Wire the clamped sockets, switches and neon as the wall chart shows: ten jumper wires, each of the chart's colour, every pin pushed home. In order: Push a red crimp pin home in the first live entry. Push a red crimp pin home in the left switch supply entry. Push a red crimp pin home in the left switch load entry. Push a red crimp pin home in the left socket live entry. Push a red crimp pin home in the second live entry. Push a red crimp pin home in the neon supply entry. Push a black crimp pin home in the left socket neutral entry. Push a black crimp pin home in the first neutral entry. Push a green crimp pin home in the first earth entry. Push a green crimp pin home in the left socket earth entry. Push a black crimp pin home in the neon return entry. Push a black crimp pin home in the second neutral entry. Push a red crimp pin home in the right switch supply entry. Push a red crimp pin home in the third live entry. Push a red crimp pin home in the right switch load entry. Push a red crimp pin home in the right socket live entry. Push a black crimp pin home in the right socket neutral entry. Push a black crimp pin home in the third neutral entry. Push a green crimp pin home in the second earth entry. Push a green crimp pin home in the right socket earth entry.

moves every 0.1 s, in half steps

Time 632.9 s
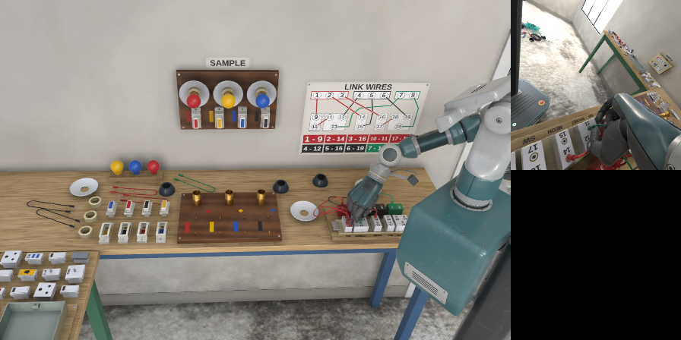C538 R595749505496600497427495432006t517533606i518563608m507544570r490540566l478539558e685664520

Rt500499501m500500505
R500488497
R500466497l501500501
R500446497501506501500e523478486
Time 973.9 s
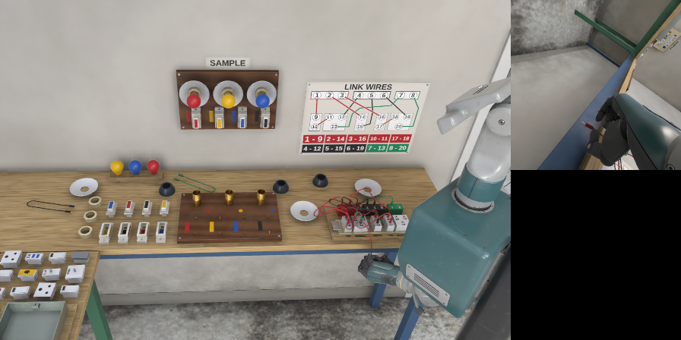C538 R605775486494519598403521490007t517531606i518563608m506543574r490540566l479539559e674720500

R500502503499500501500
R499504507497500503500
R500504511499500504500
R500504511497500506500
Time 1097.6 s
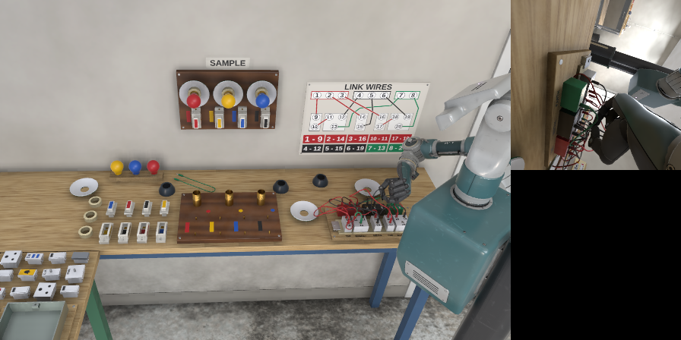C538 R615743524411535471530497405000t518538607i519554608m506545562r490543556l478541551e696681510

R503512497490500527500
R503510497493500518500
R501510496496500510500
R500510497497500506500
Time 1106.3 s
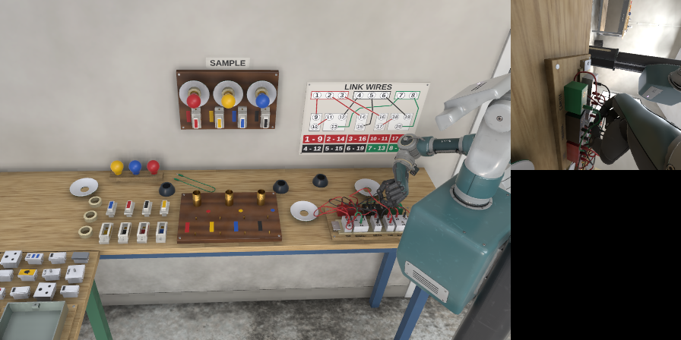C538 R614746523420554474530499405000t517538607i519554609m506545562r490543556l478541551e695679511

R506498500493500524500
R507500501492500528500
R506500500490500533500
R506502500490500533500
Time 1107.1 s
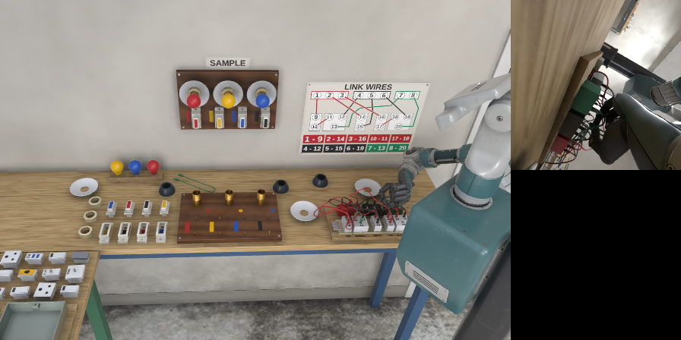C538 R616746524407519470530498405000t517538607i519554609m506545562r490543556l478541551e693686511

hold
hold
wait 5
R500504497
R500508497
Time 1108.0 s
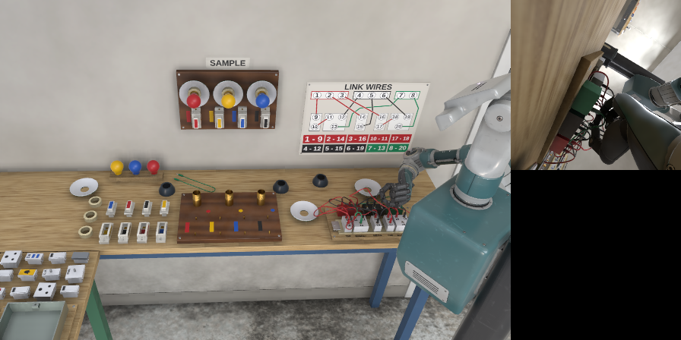C538 R616746524406518470530499405000t517538607i519554609m506545562r490543556l478541551e693686511

R500510497
R500508497
R500506497
R500506497
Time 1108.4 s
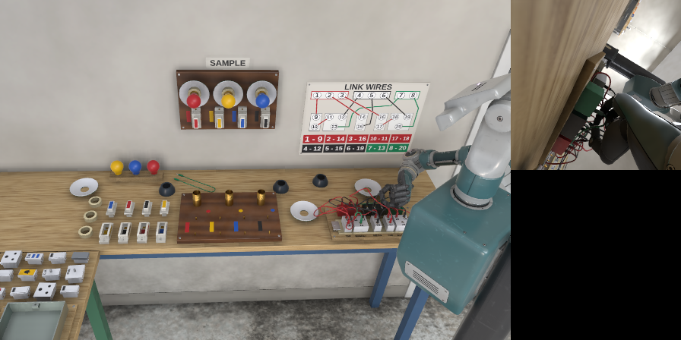C538 R616747524406518470530499405000t517538607i519554609m506545562r490543556l478541551e692687511

hold
hold
R500506497
R500508497
R500508497
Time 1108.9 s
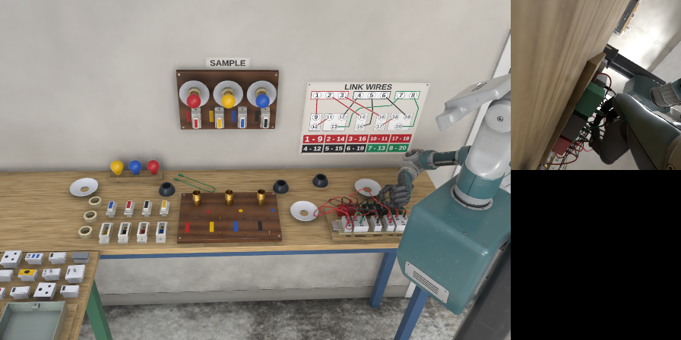C538 R616747524406518470530498405000t517538607i519554609m506545562r490543556l478541551e692687511

hold
hold
hold
hold
R500504497499500501500
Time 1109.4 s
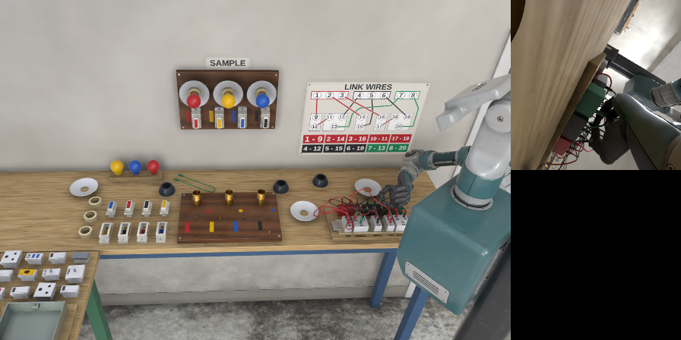C538 R616748524406518470530498405000t517538607i519554609m506545562r490543556l478541551e692687511

R500506497
R500508497500500500500
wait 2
R500504497t505527479
R500502497500500497500t504521485i505479484m500499503r500499502l500500501
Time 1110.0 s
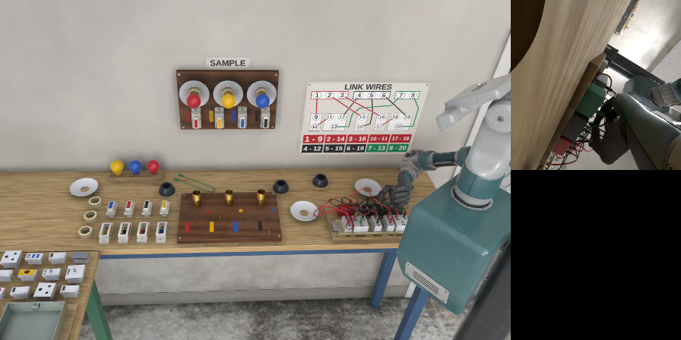C538 R616748524406518470531498405000t517538607i519554609m506545562r490543556l478541551e692688511

R499498499504500487500t502508494i502493494m500498507r500499504l501498503
R497496497508500474500t500498499i499503498m500499506r500496507l501498507
R497492497512500459500t500497500i499505499m500500507r500498507
R499488496515500448500t500496501i499505500m500501509r500499505
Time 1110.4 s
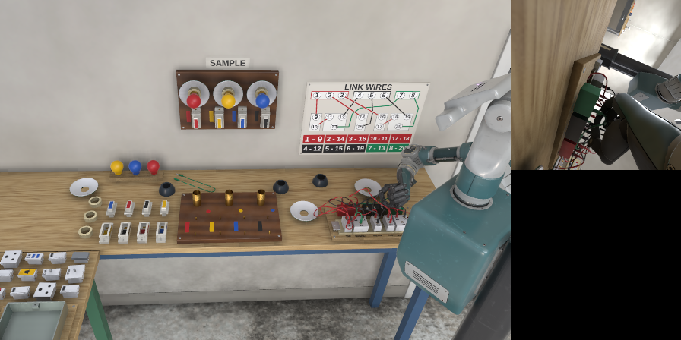C538 R616748524411535471530497405000t518537606i519556607m506543569r490540563l479539557e694683511

R496486493518498442500i499504500m500500506r500501503l500500502
R494486494519498435500t500499500i499502500m500500502r500500502
R493488496521498431500
R493490496521500431500
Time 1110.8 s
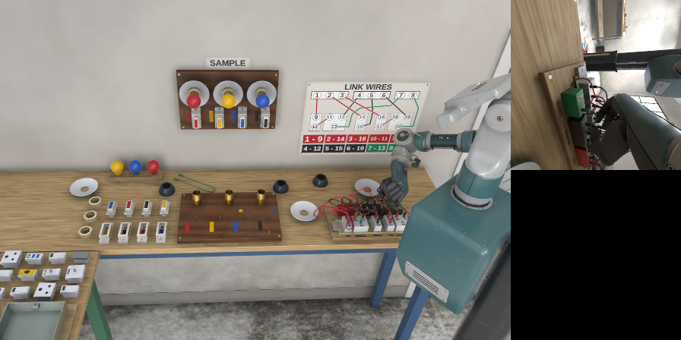C538 R616747524438575477531496405002t518535606i518560608m506543575r490540566l478539559e694678513

R493492496521498431500i500499500e461494529
R494494494519498432500
R493494496517498438500
R496498496515500448500i500499500
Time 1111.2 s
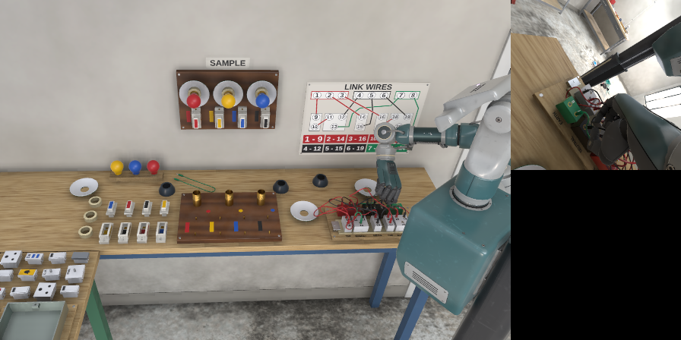C538 R616747524475596488531496405002t518535606i518559608m506543574r490540566l479539559e684678519

R497498497512500462500
R499500496508500474500
R500500494503500486500
hold
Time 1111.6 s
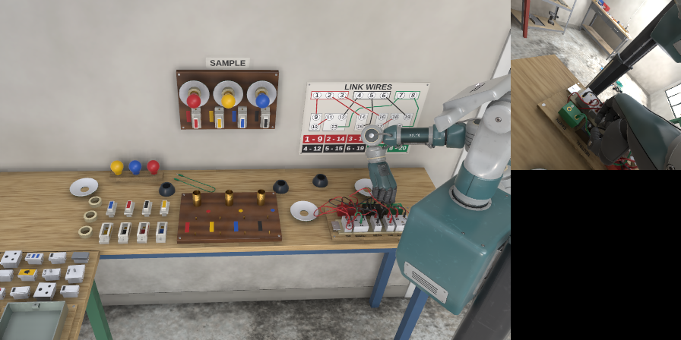C538 R617747524502600495530495405001t518535606i518559608m506543574r490540566l479539559e678679522

hold
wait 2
R499502499t500504500i501495500
R499504499
R500504497i501495500
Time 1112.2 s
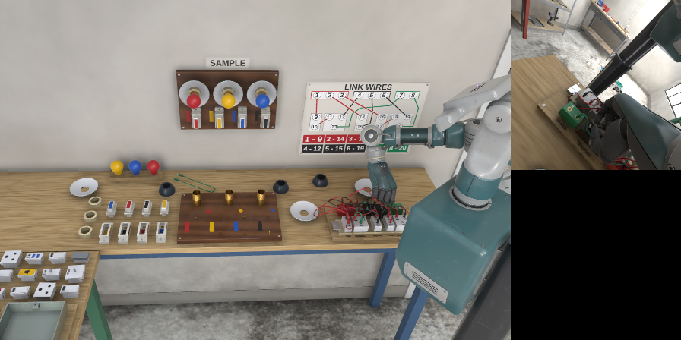C538 R617747524502600495530495405000t518538606i519555608m506543574r490540566l479539559e677679522

Rt500502500i500495500
Ri500495499
R499502496t500503500i501495499
R500504497t500504500
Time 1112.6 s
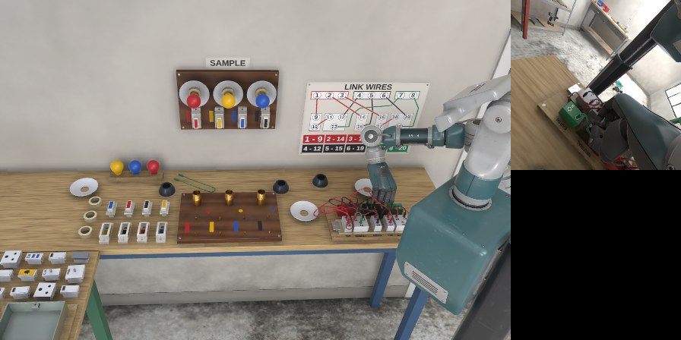C538 R617748524502600495530495405000t518539607i519551608m506543574r490540566l479539559e677679522

R500508497t500500499i500498499
R500516497t502510494i502490493m500500498r500500498l500500499
R500526497t503520486i504481485m500500497r500500497l501500497
R501532499t505527480i506476479m500500497r500500497
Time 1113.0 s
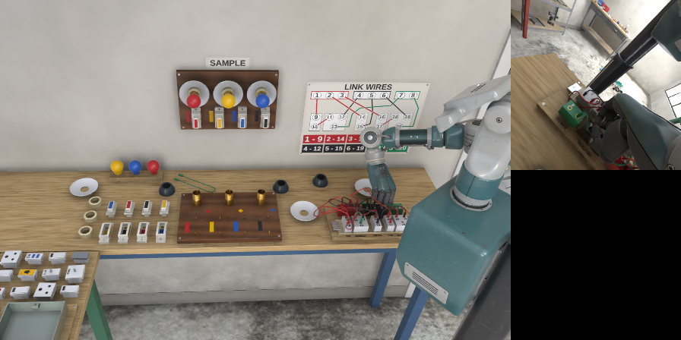C538 R616749524501600495530495405000t517539605i519550606m506543573r490540564l479539558e677680522

R503538500m500500497r500500497l501501497
R503538500t504524485i505478484m500500497r500500497
Ri505478485m500500497r500500497l500500498
Rm500500497r500500497l500500498
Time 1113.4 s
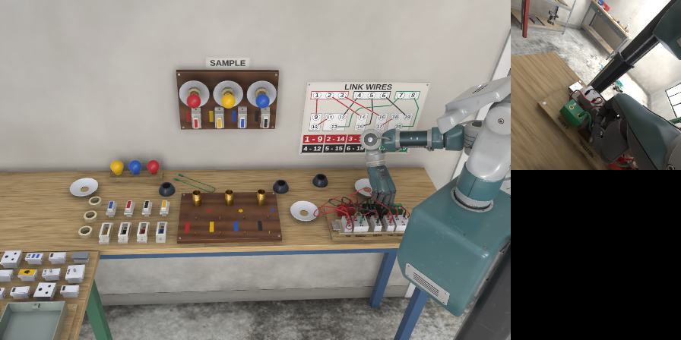C538 R617750524501600495530495405000t518540603i520551605m506544569r490540561l479540555e677680522

Rt504524485i505478484m500500497l500500498
Rt504525484i505477483m500500497r500501498l500501498
R499530499m500500497r500501498l500501498
R499532499m500500497
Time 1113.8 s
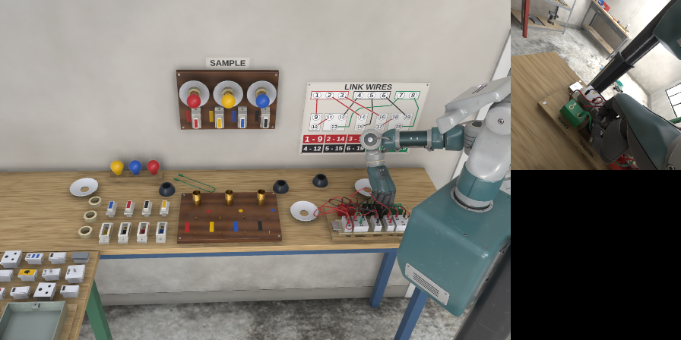C538 R617750524501600495530495405000t518540603i520551605m507544565r490541558l478541552e677680522

Rr500501498l500501499
Rt501504499i501495499m500500508r500500507l501498507
Rt502513493i502486493m500500506r500500506l501498505
Rt503522485i504479485m500500502r499501502l500500501
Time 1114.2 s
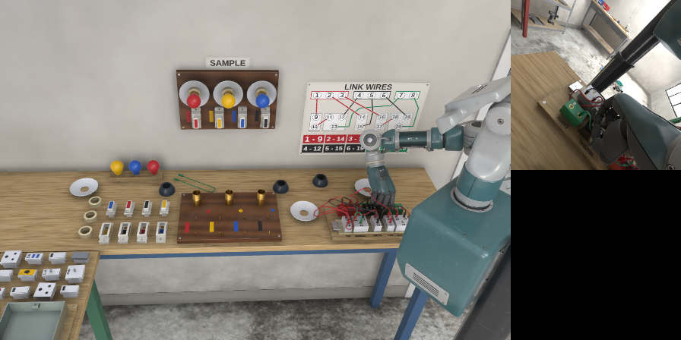C538 R617751524501600495530495405000t518540602i521551603m507544570r490541563l479539557e676680522

Rt503522487i503479487m500500497r499500497l500500498
R500526500t503519490i503481490r500500497l500500498
R500514500t503517492i503483492m500500497r500501497l500501498
R500500500t502514494i502486494m500500497r500501498
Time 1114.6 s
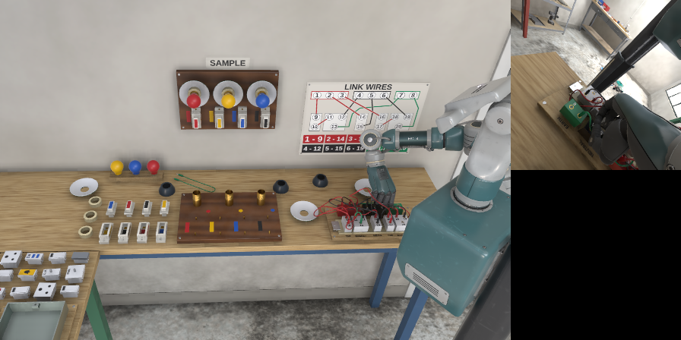C538 R617750524501600495530495405000t518540603i520551605m507544567r490542559l478541553e676680522

R500496500t502513494i502487494m500501498
R499494499t502515492i503486491
R499494496t502516491i503485490
Rt503517490i504484489
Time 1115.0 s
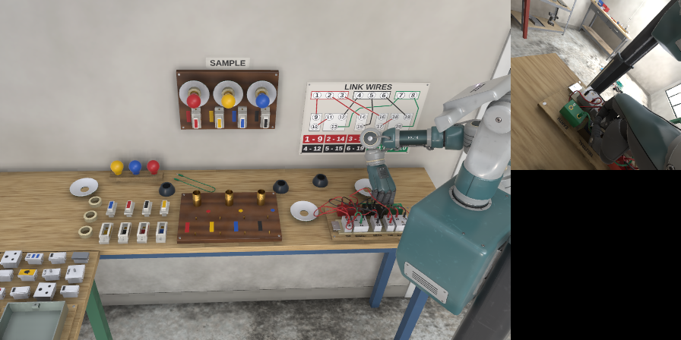C538 R617749524502600495530495405000t517540605i520551607m507545565r490542558l478541553e677680522

Rt503518489i504483488
Rt503517489i504484488m500500499r500501499l500500499
Rt502515491i503486490m500500498r500501498
Rt502510494i502491493m500500501r500500501l501500500
Rt501501498i500502498m500501504r500498505l501499504
Rt500494500i498510500m500500506r500497506l501497505
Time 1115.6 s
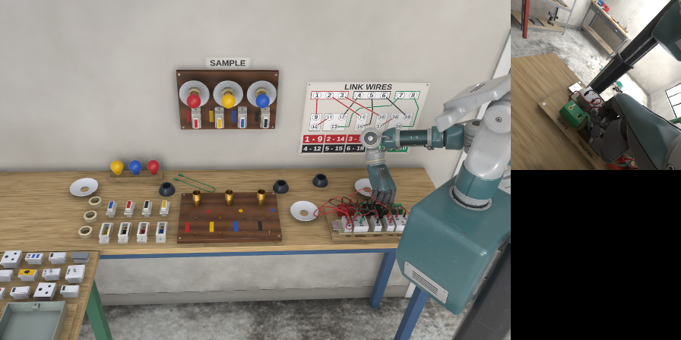C538 R617749524502600495530495405000t517539606i520551607m507545565r490542558l478541552e677680522

Rt500493501i498511501m500499505r500499506l500499506
Rt500493502i499509502m499500504r500500504l500499504
Rt500497501i500503501r500500502l500500502
Rm500500502r500500501
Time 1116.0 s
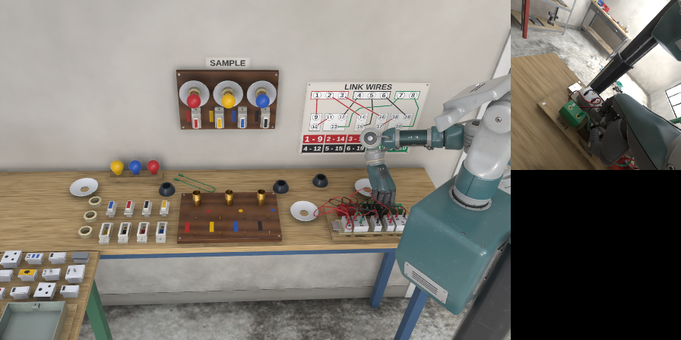C538 R617749524502600495530495405006t518532606i518562608m506545572r490540565l479539559e677680522

R501498499i500499500
R500488497
R500474497500498500500m500500501
R500462494501496501500
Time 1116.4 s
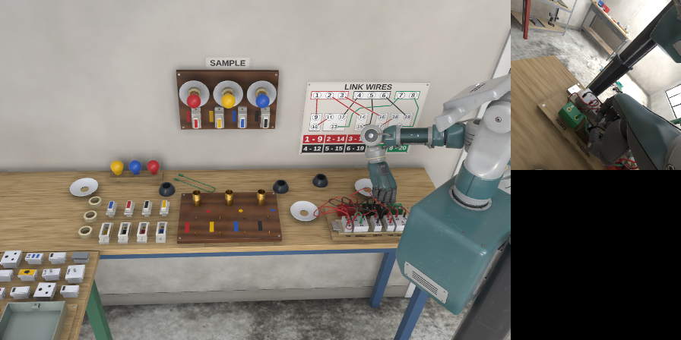C538 R617746524501600495531495405006t517532606i518561608m506544573r490540566l479539559e677679522

R500452492501494501500m500499501
R499444490500492500500m500499501
R498440487501490499500
R497446486503488500500
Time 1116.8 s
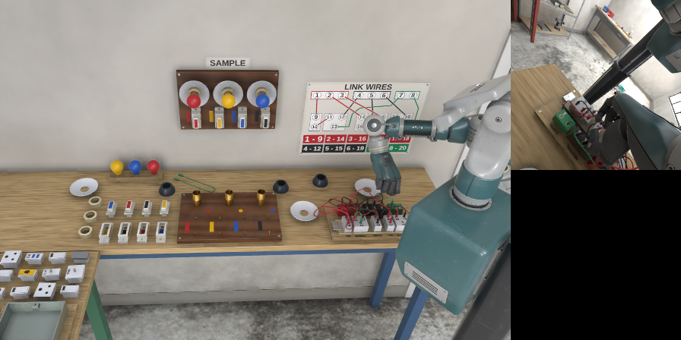C538 R617735523501600496536496407005t517532606i518561608m506543574r490540566l479539559e679676522

R498454484501488501500
R498466487500490500500
R499478490500492500500e497488503
R497490494
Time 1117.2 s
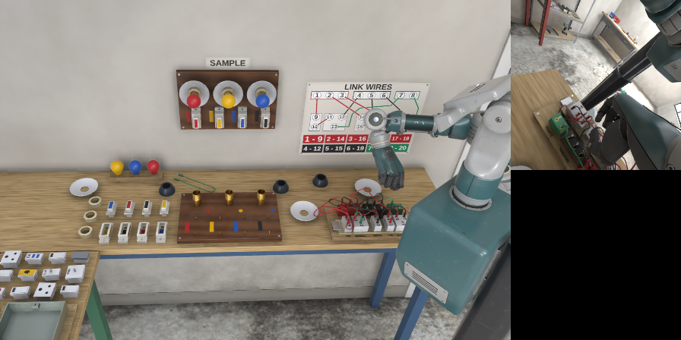C538 R616728521501600497544497410005t517532606i518561608m506543574r490540566l479539559e679673522

R499496496
hold
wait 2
R499476496501498499500
R496452496501496499500
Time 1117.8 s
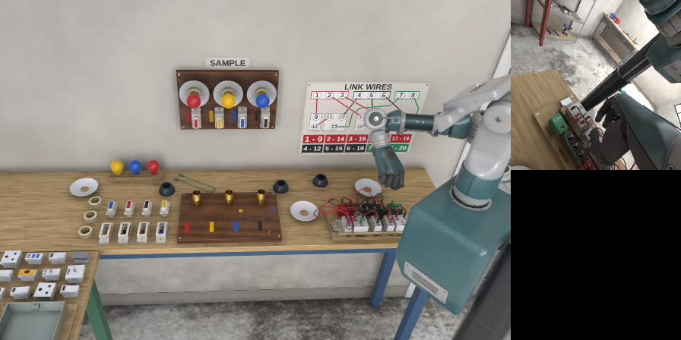C538 R616726520501600497544497410005t517532606i518561608m506543574r490540566l479539559e678672522

R487432496500484500500e485466510
R479424493500472500500e466446517
R466436492501458501500
R457458489501448501500
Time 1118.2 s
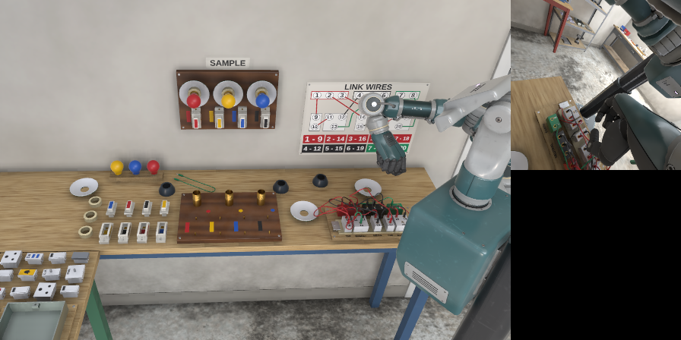C538 R612712520501600498560498420005t517532606i518561608m506543574r490540566l479539559e672664525

R456476490500444500500e431426516
R456484490501444499500e431422510
R456490490503444500500e435446506
R456496490501442501500e438460503
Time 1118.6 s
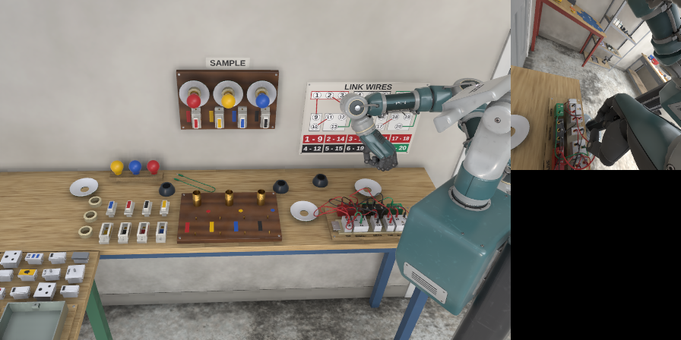C538 R603708518502600499587498451005t517532606i518561608m506543574r490540566l479539559e657650528

R456500493500442503500e438450498
R455504492500442503500e436438491
R456506490501442501500e436436485
R456508490501444501500e442452485
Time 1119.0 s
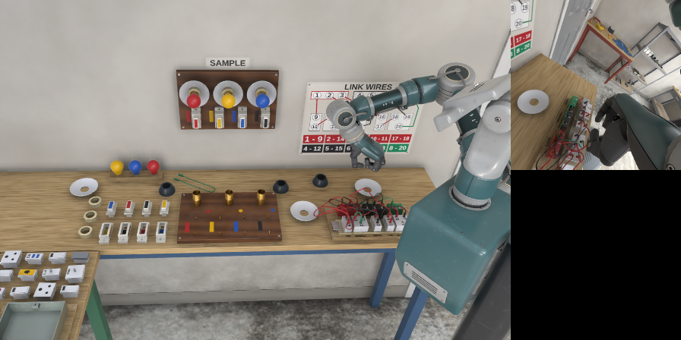C538 R593709517501600500600499492005t517532606i518561608m506543574r490540566l479539559e644638526

R462510493501450501500e456478490
R469512495501458501500e467496496
R477510495500470500500
R483508494500480500500
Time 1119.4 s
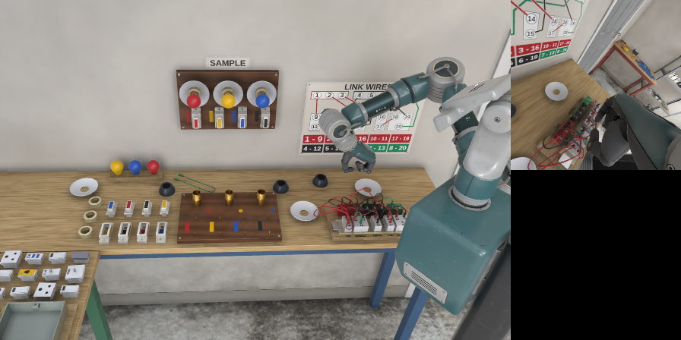C538 R586711517500600500597500523005t517532606i518561608m506543574r490540566l479539559e636635525

R490504496500490500500
hold
hold
R500498497501500501500
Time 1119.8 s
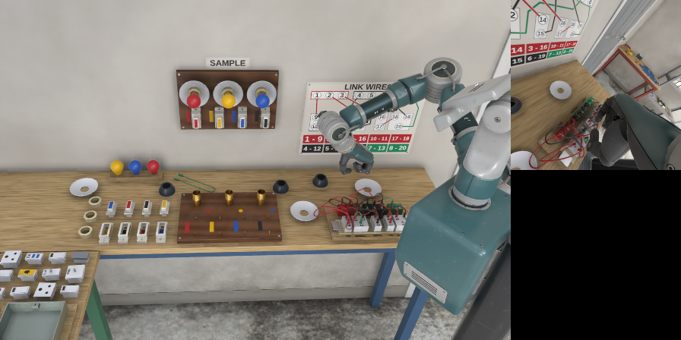C538 R585712516500600500596500527005t517532606i518561608m506543574r490540566l479539559e634636525

hold
B501501500
B503504501
R500500497 B509510502
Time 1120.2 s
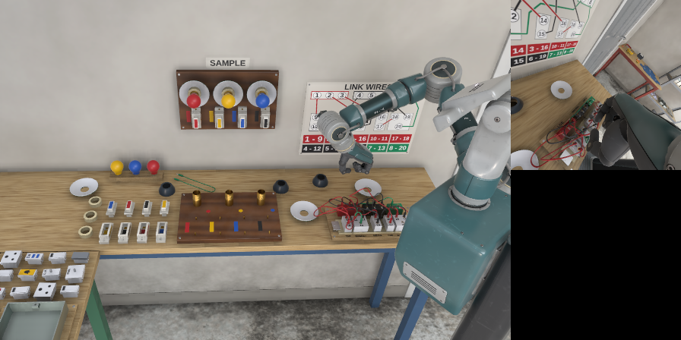C538 R584712516500600500596500528005t517532606i518561608m506543574r490540566l479539559e634635525

B515518504
B522525506
B527532508
B533538509
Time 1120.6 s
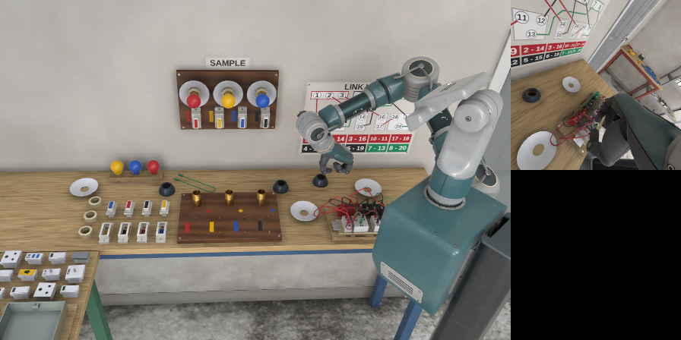C538 R567712516500600500596500529005t517532606i518561608m506543574r490540566l479539559e619636525

B537543509
B540547510
B542550511
B544553512
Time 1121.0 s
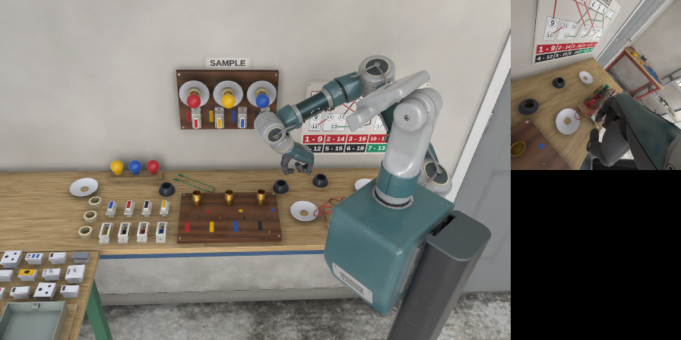C538 R537712515500600500595500532005t517532606i518561608m506543574r490540566l479539559e590636525

B545554512
B546554512
B545553512
B543551512
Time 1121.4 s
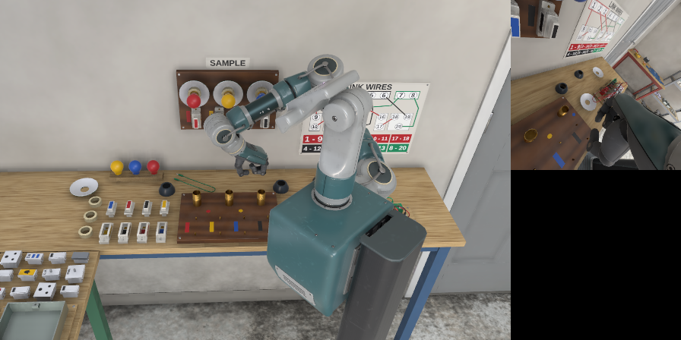C538 R503712512500600500593500536005t517532606i518561608m506543574r490540566l479539559e556636525

B540548511
B538544510
B534539509
B529534507
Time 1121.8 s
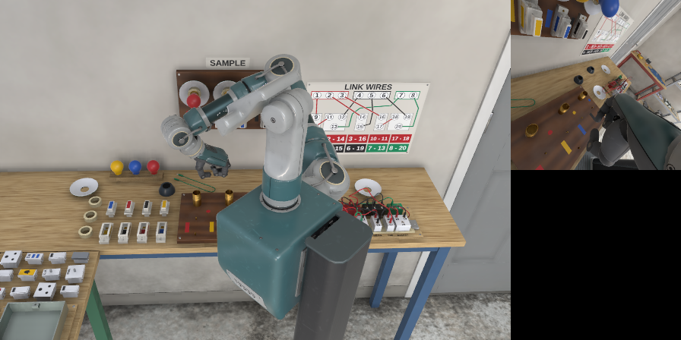C538 R479712509500600500592500538005t517532606i518561608m506543574r490540566l479539559e528635523

B523528506
B518521504
B512513503
B505506502
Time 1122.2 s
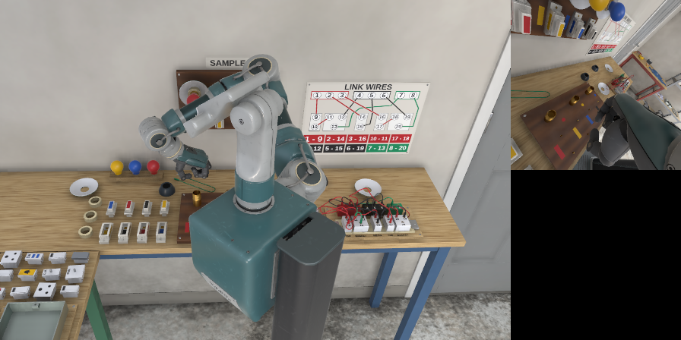C538 R464712507500600500592500539005t517532606i518561608m506543574r490540566l479539559e514635522

hold
hold
hold
hold
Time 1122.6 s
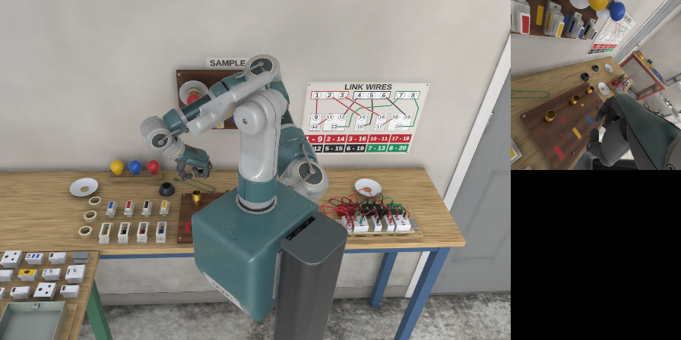C538 R465712507500600500592500539005t517532606i518561608m506543574r490540566l479539559e513636522

hold
hold
hold
hold
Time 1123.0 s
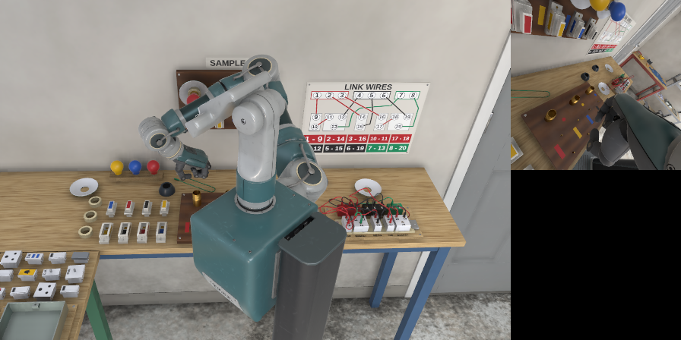C538 R465712507500600500592500539005t517532606i518561608m506543574r490540566l479539559e513636522

R494506511499490499500t500499500i499502500
R486516528499478496500
R481526548497464494500i500501500
R474534561497456494500t500499500
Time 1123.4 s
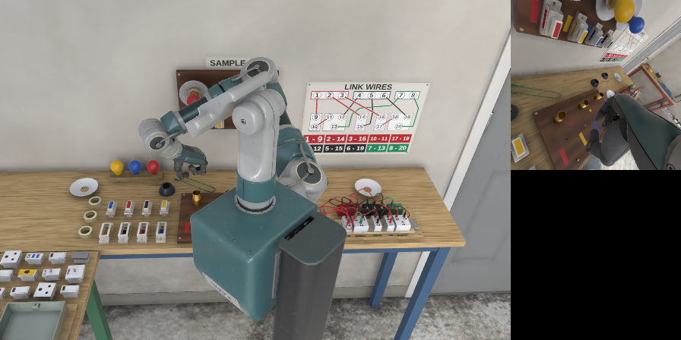C538 R462715513503600499585499553007t517532606i518563608m506543574r490540566l479539559e512638522

R474538567497452494500
R472540568499450493500
R474540567499452490500
R474542564499452490500
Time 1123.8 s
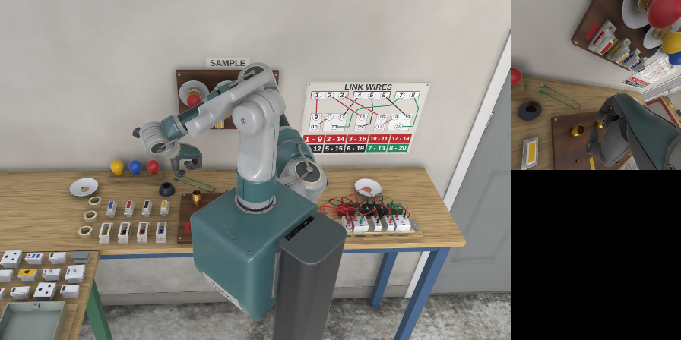C538 R456725530510599498559496581007t517531606i518563608m506543574r490540566l479539559e511642523

R474546561499454490500
R475550562501454490500
R476552561503456489500e490536504
R478552560501458487500e494544506
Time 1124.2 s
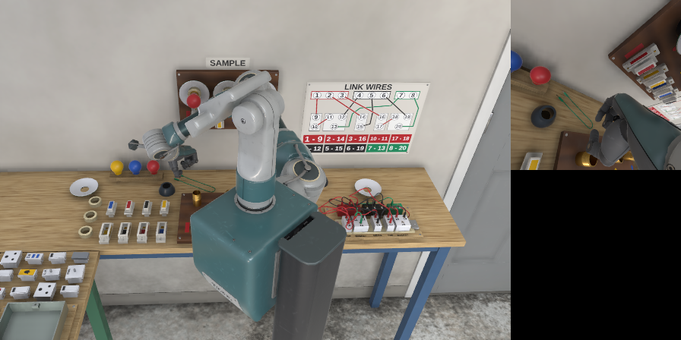C538 R451736543519598502529493595007t517531606i518563608m506543574r490540566l479539559e508648524

R479552561501462487500e499556507
R481552562503464489500e496552504
R483552562503468489500e492544500
R485548561504472490500e490546499
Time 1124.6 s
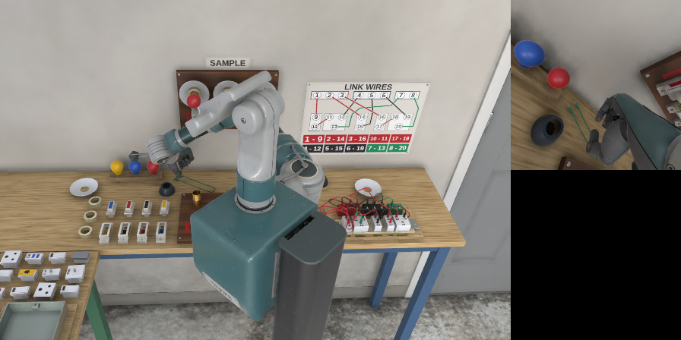C538 R448747557527596508504491599007t517531606i518563608m506543574r490540566l479539559e507658524

R489540551504478493500
R492532540503484494500
R495520528501490496500e497528497
R496514518501494499500
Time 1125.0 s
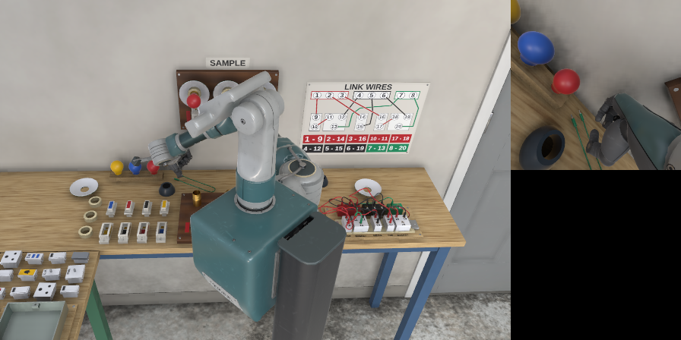C538 R446753566531595512493490599007t517531606i518563608m506543574r490540566l479539559e505665524

hold
R500502500
hold
hold
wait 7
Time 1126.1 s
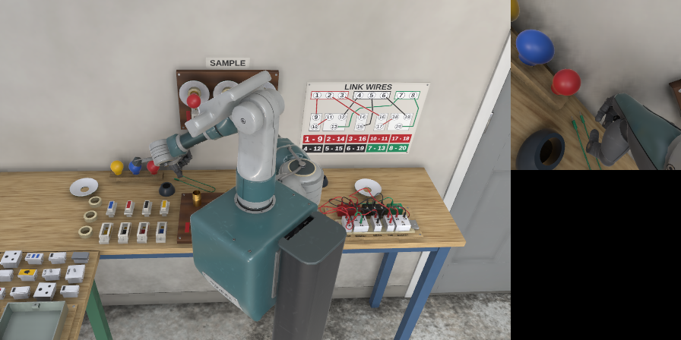C538 R446754567530595512493489599007t517531606i518563608m506543574r490540566l479539559e505666524

R499502496499498510500t500501500i500498499
R496508496497496523500t501506498i501494497m500500498r500500499l500501499
R494516494497494534500t500502499i500498499m500501500r500500501l500501500
R493522496497494540500t501506498i501494498m500500498r500500498l500500499
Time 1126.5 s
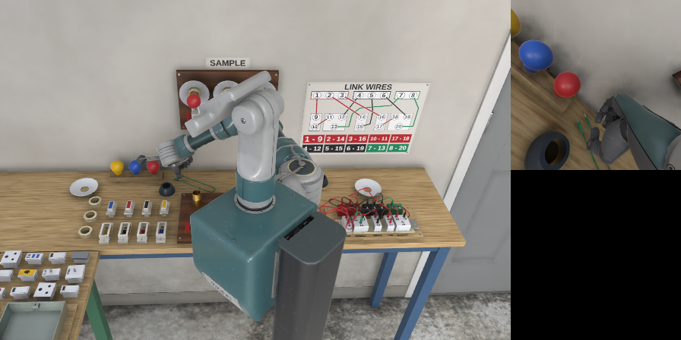C538 R444756566516598512492490599002t518535605i519559606m506543573r490540565l478539559e511666526

R491528494497494542500t499498501i499502501m500500501r500500501l500500501
R491532494497494542500
R493530496497494534500i499504502
R496526496497496523500t500499501
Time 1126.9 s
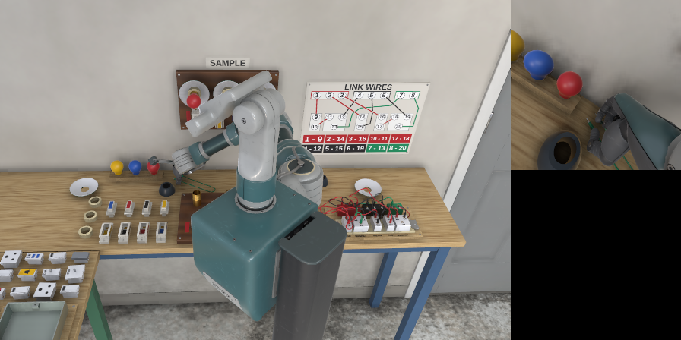C538 R441763566485599509490490599004t517533606i518561608m506543574r490540566l478539560e520671527

R496518496499498513500
R499512499
hold
hold
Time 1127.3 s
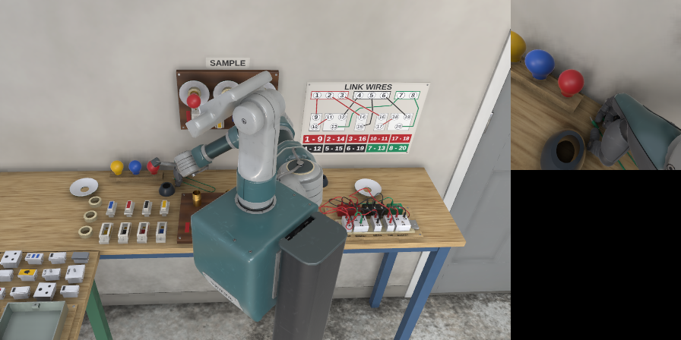C538 R441765566481598508490490599004t517534606i518561608m506543574r490540566l478539560e522673527

R500500497t500499501
R501496496
R501496493
R501498490
R500500492
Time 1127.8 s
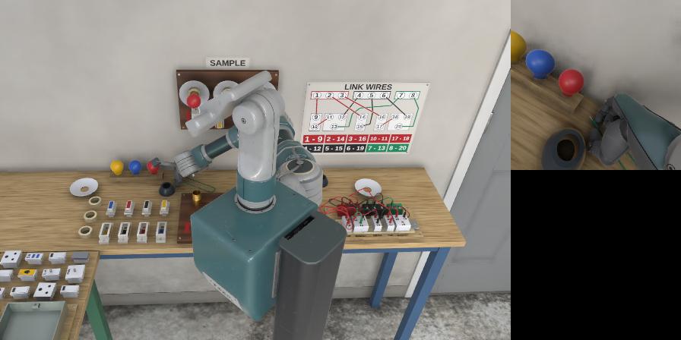C538 R441765565482598508490490599004t517533607i518561608m506543574r490540566l478539560e522673527

R500504494
hold
hold
hold
R501500499t500504501i501495500
